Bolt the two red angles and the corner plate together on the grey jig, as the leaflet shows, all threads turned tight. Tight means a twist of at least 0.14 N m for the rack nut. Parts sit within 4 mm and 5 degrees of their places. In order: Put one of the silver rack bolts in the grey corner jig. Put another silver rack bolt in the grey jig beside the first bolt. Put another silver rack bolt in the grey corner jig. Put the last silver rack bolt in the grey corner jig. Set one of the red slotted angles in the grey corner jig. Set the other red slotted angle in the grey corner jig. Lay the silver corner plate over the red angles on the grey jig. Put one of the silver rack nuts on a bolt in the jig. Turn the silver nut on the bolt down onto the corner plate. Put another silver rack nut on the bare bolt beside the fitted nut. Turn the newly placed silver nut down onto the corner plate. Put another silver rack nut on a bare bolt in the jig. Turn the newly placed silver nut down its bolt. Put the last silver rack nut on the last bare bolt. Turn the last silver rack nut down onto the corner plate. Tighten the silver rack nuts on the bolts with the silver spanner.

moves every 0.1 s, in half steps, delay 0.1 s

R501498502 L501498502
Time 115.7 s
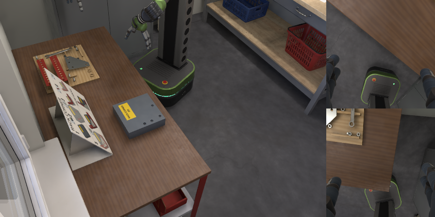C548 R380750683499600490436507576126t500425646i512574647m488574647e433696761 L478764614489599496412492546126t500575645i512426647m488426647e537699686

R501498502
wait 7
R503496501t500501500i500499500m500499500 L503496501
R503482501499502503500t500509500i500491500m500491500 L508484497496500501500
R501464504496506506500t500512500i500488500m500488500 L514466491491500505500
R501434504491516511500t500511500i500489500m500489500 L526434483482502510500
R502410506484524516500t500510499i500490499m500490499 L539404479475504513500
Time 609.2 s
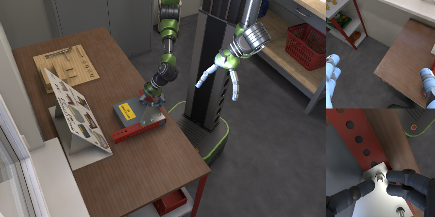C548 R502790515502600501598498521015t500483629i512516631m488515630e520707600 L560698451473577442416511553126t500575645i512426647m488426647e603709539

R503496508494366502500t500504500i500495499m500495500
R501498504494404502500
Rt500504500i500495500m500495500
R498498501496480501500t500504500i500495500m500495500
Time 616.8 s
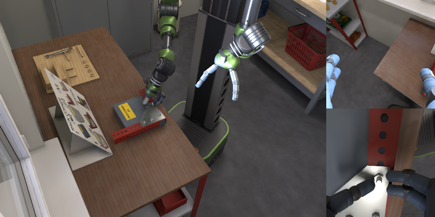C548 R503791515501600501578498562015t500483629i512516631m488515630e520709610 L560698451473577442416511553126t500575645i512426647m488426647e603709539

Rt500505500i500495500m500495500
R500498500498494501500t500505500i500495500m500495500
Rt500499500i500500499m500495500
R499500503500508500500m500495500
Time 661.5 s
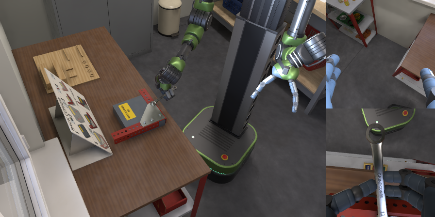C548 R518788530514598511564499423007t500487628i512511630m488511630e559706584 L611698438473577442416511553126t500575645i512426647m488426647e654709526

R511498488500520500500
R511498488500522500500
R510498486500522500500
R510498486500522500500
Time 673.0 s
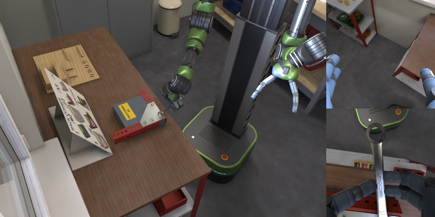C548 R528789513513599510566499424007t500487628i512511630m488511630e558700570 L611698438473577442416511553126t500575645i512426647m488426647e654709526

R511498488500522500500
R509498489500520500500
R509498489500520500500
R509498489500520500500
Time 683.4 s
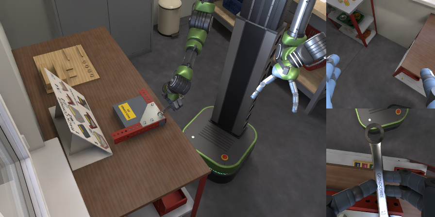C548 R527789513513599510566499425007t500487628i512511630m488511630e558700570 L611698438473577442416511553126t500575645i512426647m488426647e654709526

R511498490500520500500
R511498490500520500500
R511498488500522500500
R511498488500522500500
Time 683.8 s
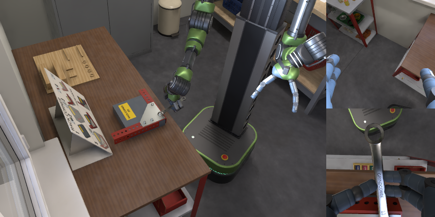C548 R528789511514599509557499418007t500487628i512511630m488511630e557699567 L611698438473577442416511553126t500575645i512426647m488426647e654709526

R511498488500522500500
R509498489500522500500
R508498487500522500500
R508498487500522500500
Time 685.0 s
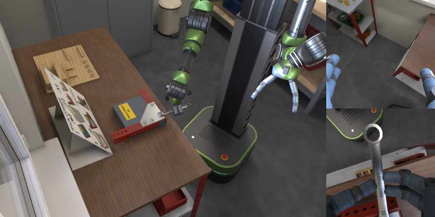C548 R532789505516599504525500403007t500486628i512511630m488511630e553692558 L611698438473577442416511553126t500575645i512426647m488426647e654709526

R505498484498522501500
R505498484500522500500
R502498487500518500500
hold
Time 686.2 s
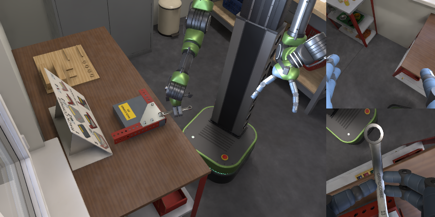C548 R532789503516599502516499401007t500486628i512511630m488511630e552690555 L611698438473577442416511553126t500575645i512426647m488426647e654709526

R518498515
R520496515
R520494515
R516494511
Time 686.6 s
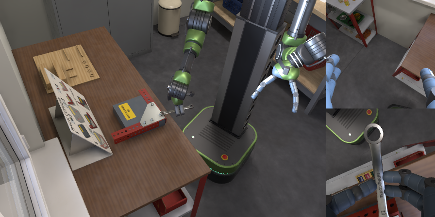C548 R535789505516599502518499402007t500486628i512511630m488511630e554693558 L611698438473577442416511553126t500575645i512426647m488426647e654709526

hold
Rt500512493i500490494
hold
hold
R499498503494500502500
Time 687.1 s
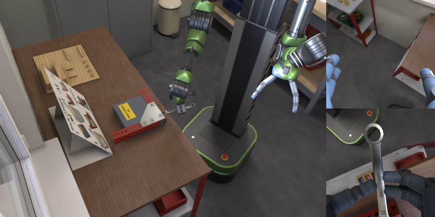C548 R537788505516599502518499402007t500487628i512511630m488511630e555695561 L611698438473577442416511553126t500575645i512426647m488426647e654709526

R499496503489502504500
R499492504478504509500
R503484508468510513500
R505474509461516515500
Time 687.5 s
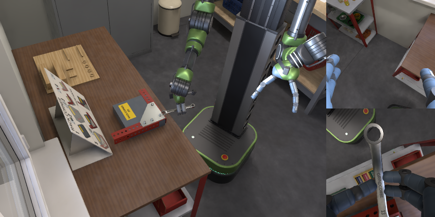C548 R536788505514599496517494402007t500487628i512511630m488511630e556697565 L611698438473577442416511553126t500575645i512426647m488426647e654709526

R507466508459522516500
R511460507461530515500
R515458506465534514500
R523468505464534512500
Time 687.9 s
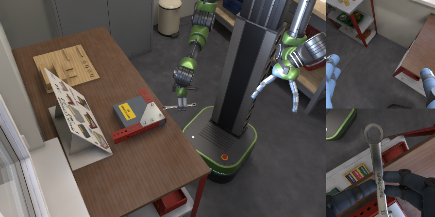C548 R537783506504597475507474404007t500487628i512511630m488511630e562705581 L612698438473577442416511553126t500575645i512426647m488426647e654709526

R530480503463532510500
R537492503459530509500
R537498505458526507500
R535500505464522506500
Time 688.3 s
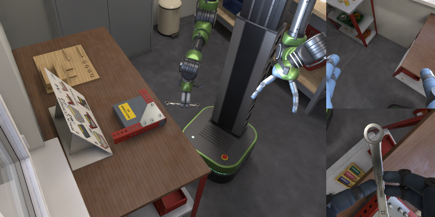C548 R541780505493590457493456410007t500487628i512511630m488511630e567709594 L611698438473577442416511553126t500575645i512426647m488426647e654709526

R531500505472516503500
R520500502482510502500
R511500501490504501500
hold
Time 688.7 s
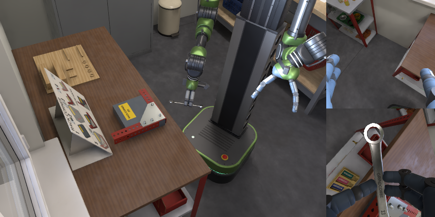C548 R545780505487582445486444419007t500487628i512511630m488511630e570710604 L611698438473577442416511553126t500575645i512426647m488426647e654709526

hold
hold
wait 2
B507499500
B518497500
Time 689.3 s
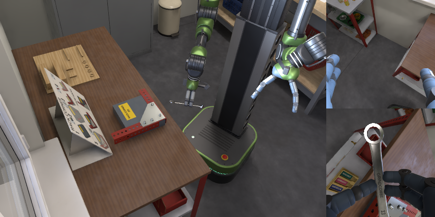C548 R546780505486582444486443419007t500486628i512511630m488511630e570710605 L611698438473577442416511553126t500575645i512426647m488426647e654709526

B532494500
Ri500491495 B543492500
B550490500
B553490499
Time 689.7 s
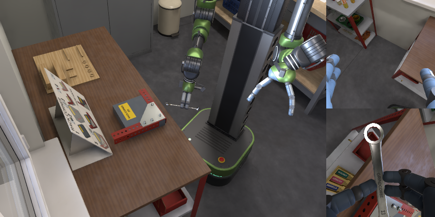C548 R538779499486582444487442419007t500487628i512511630m488511630e562710598 L604697432473576441416510553126t500575645i512426647m488426647e646709519

B551490499
B546491500
B535493500
B523496500
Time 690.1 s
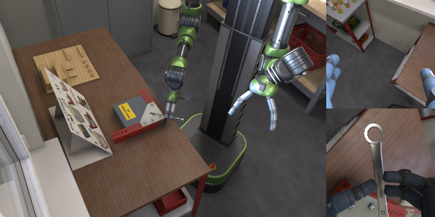C548 R520781484487582444486443419007t500487628i512511630m488511630e545710584 L585698416473577442416511553126t500575645i512426647m488426647e629709505

B510498500
hold
hold
hold
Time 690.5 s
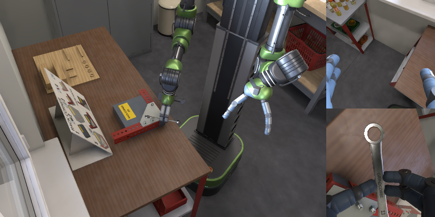C548 R516780480487582444486443419007t500487628i512511630m488511630e541710581 L581698413473577442416511553126t500575645i512426647m488426647e624709502

R497500499
hold
hold
hold
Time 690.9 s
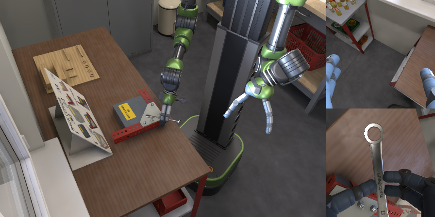C548 R516780481486582444486443419007t500487628i512511630m488511630e541710580 L582698414473577442416511553126t500575645i512426647m488426647e624709501

hold
hold
R507496502503502497500
R515496499508504491500
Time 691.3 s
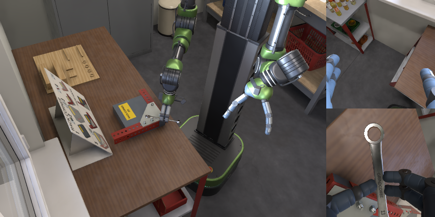C548 R516780480486582444486443419007t500487628i512511630m488511630e541710581 L582698413473577442416511553126t500575645i512426647m488426647e624709501

R522496495516510484500
R528496495524514477500
R532496496530518471500
R532496496532518468500 L501498502
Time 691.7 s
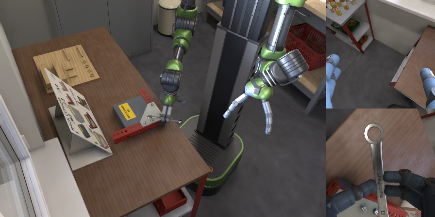C548 R519780480490586450480449417007t500487628i512511630m488511630e540710577 L582698413473577442416511553126t500575645i512426647m488426647e624709501

R530506496529522467500
R525516498527524466500
R518528498525526468500
R510536499526526470500
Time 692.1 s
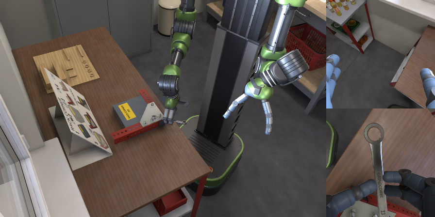C548 R523781479500594465463467413007t500487628i512511630m488511630e537708567 L582698413473577442416511553126t500575645i512426647m488426647e624709501

R506534498532520475500
R501526497535514480500
R499514498534508487500
R500506500527502491500
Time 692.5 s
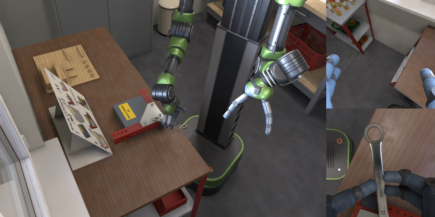C548 R525786479509597477451484415007t500487628i512511630m488511630e533705556 L582698413473577442416511553126t500575645i512426647m488426647e624709501

R501500502518500496500
hold
R501498504504500499500
hold
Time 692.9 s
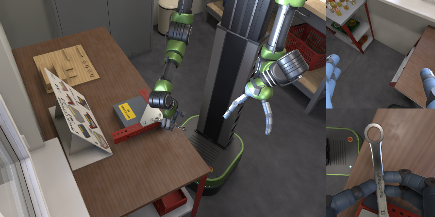C548 R525787479513599491449499414007t500487628i512511630m488511630e531701547 L582698413473577442416511553126t500575645i512426647m488426647e624709501

hold
hold
R501498502494500502500
R501496502488500502500
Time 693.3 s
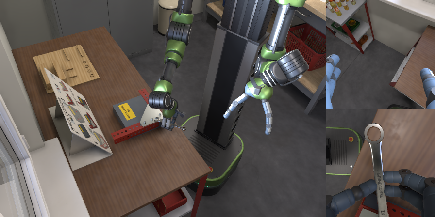C548 R525787479514599491448500414007t500487628i512511630m488511630e531701547 L582698413473577442416511553126t500575645i512426647m488426647e624709501

R502492506476500504500
R501484508466500507500
R503468516463496508500
R504456520465490509500
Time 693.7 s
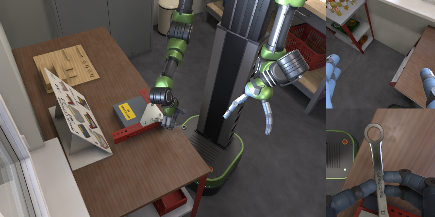C548 R525786479512597480449488415007t500487628i512511630m488511630e532704553 L582698413473577442416511553126t500575645i512426647m488426647e624709501

R506480517484486508500t500513492i500491496
R504516511506484504500
R503536501525486500500
R501530496537490496500
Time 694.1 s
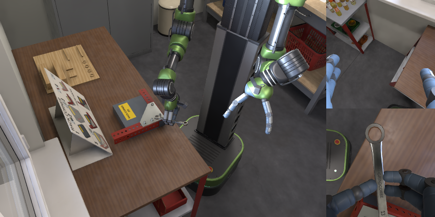C548 R526784481510596473455480413007t500487628i512511630m488511630e535707563 L582697414473577442416511553126t500575645i512426647m488426647e624709501

R499516496536494494500
R500504500528496495500
R501500504518498496500
hold
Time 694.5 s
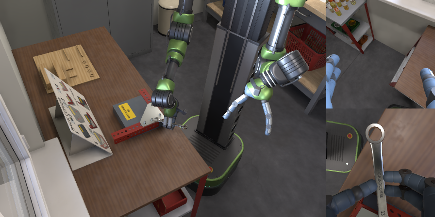C548 R526788481513599490458496409007t500487628i512511630m488511630e532703550 L582698413473577442416511553126t500575645i512426647m488426647e624709501

hold
hold
hold
hold
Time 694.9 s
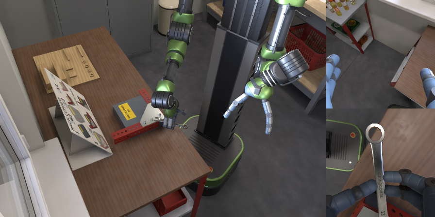C548 R526788481513599493458499409007t500487628i512511630m488511630e532702548 L582698413473577442416511553126t500575645i512426647m488426647e624709501

hold
R499498503
R497500503
R493502504501498502500
R489504504
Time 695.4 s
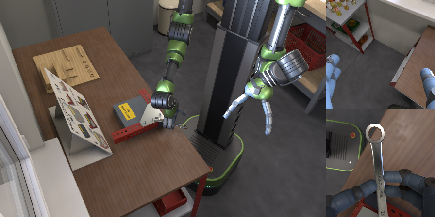C548 R526788481513599493458499409007t500487628i512511630m488511630e532702548 L582698413473577442416511553126t500575645i512426647m488426647e624709501

R487504504
R485502505
R485500505
R487498504
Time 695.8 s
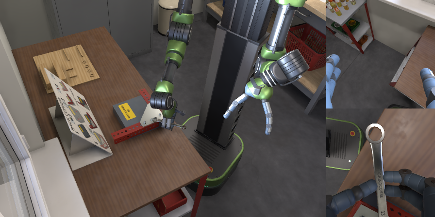C548 R524788481513599493459499409007t500487628i512511630m488511630e531701547 L582698413473577442416511553126t500575645i512426647m488426647e624709501

R489498504t500512492i500490494
R489498506
R491498505
R493498504
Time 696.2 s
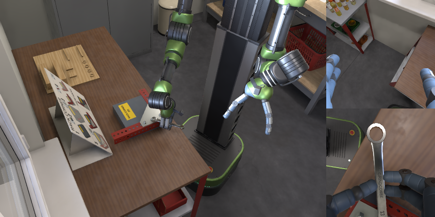C548 R522788482513599493459499409007t500487628i512512630m488511630e530701547 L582698413473577442416511553126t500575645i512426647m488426647e624709501

hold
hold
hold
R499498503500502500500
R497498499500506500500
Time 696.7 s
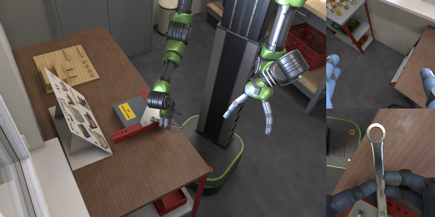C548 R521788482513599493459499409007t500487628i512512630m488511630e530701547 L582698413473577442416511553126t500575645i512426647m488426647e624709501

R496498493500512500500
R494498489500516500500
R494498487500518500500
R492498488498518501500
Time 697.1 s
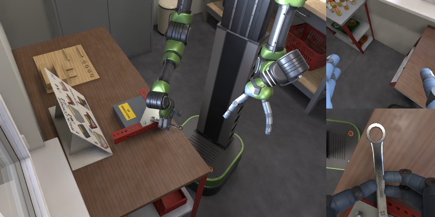C548 R521788481513599493455499411007t500487628i512511630m488511630e530701546 L582698413473577442416511553126t500575645i512426647m488426647e624709501

R492498488498520501500
R492498488498520501500
R491498486500520500500
R489498487500520500500
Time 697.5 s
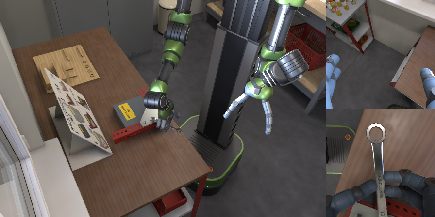C548 R520788479511599491446499416007t500487628i512511630m488511630e529700545 L582698413473577442416511553126t500575645i512426647m488426647e624709501

R489498487500520500500
R490498489500520500500
R491498490500522500500
R490498489500522500500
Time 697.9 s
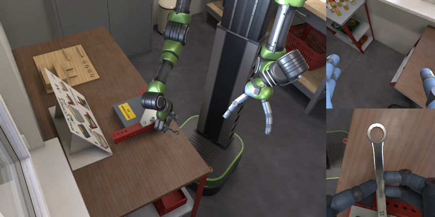C548 R518788477510599490436499423007t500487628i512512630m488511630e527699544 L582698413473577442416511553126t500575645i512426647m488426647e624709501

R488498489498522501500
R488498489498520501500
R488498489498520501500
R488498489500520500500
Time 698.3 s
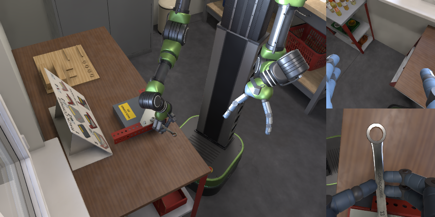C548 R516789475509599489428499431007t500487628i512511630m488511630e526699544 L582698413473577442416511553126t500575645i512426647m488426647e624709501

R486498490500522500500
R486498490499522498500
R487498492500522500500
R487498492500520500500
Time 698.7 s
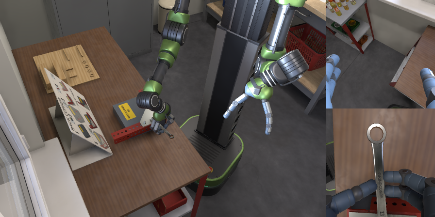C548 R514789473508599488420499439007t500487628i512511630m488511630e525699543 L582698413473577442416511553126t500575645i512426647m488426647e624709501

R487498492500520500500
R485498492498520501500
R485496492498522501500
R485496492498522501500
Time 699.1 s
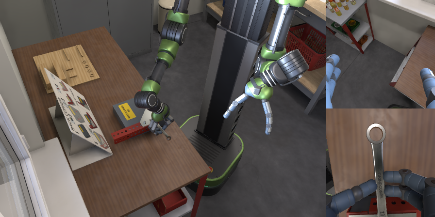C548 R513789472507599487415499447007t500487628i512511630m488511630e524698543 L582698413473577442416511553126t500575645i512426647m488426647e624709501

R485498492500522500500
R485498494500522500500
R484498495500520500500
R484498495500522500500
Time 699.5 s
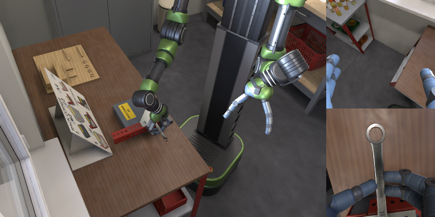C548 R510788471505599486409499459007t500487628i512511630m488511630e523698544 L582698413473577442416511553126t500575645i512426647m488426647e624709501

R484498495500520500500
R484498495498522501500
R484498495498522501500
R482498496498522501500
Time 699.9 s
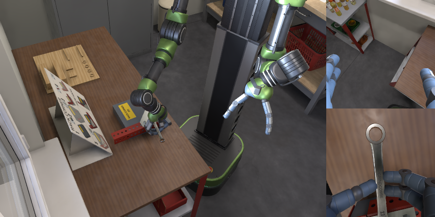C548 R508789470503599486405499469007t500487628i512511630m488511630e523699544 L582698413473577442416511553126t500575645i512426647m488426647e624709501

R482498496500522500500
R482498497500520500500
R482496497500520500500
R480496498498522501500
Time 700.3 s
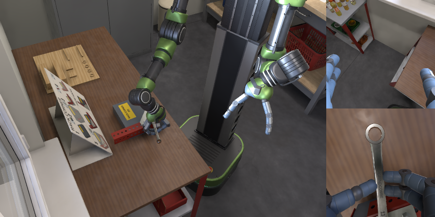C548 R506789469502599485402499480007t500487628i512511630m488511630e522699545 L582698413473577442416511553126t500575645i512426647m488426647e624709501

R480496498498522501500
R480498498498522501500
R481498500500522500500t500512493i500489494m500491495
R481498500500522500500
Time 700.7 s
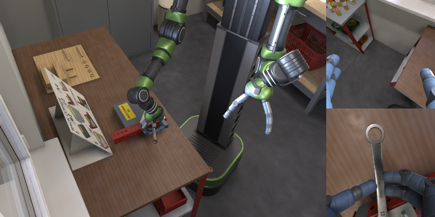C548 R503788469500599485400499491007t500487628i512511630m488511630e522700547 L582698413473577442416511553126t500575645i512426647m488426647e624709501

R481498500500522500500
R481498500500520500500
R481498500500520500500
R480498502498522501500
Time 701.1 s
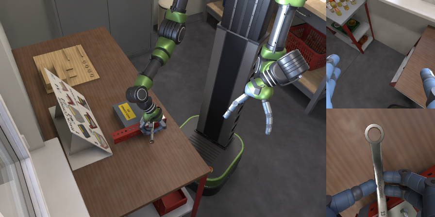C548 R501788469499599485400499502007t500486628i512511630m488511630e522700548 L582698413473577442416511553126t500575645i512426647m488426647e624709501

R480498502498522501500
R501498502500500500500
hold
hold
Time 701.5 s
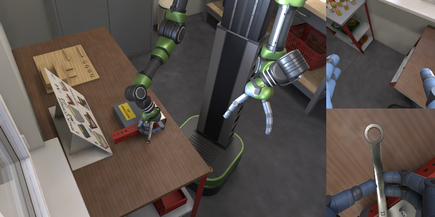C548 R499788469497599485400499510007t500486628i512511630m488511630e522701549 L582698413473577442416511553126t500575645i512426647m488426647e624709501

R503498501500494500500
hold
R501498502
hold
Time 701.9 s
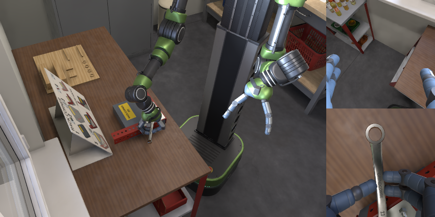C548 R500788469498599485400499506007t500486628i512511630m488511630e522700549 L581698413473577442416511553126t500575645i512426647m488426647e624709501

R497498503500506500500
R489498504500514500500
R482500504500520500500
R480500504498524501500
